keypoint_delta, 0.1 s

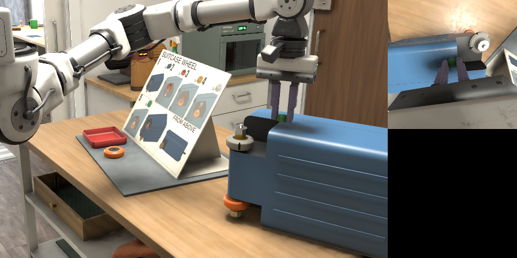R 186 272 906, -1 100 -1, -93 0 36, 20. Camera 519, 1 32 95, 100 -2 0

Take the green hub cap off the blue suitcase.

R543501490483500505522500496
